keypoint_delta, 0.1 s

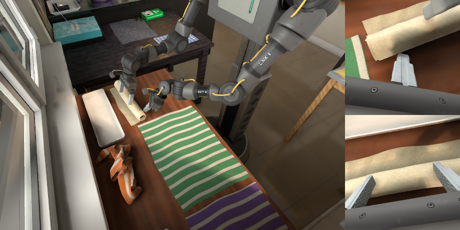R -272 749 786, -29 94 -19, -55 0 84, 110. L -156 781 711, -62 78 0, 0 0 100, 0. Camera 1606, -1 76 65, 100 1 0

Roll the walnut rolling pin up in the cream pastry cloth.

R492502495499500500500500500 L496500497500500504500500495
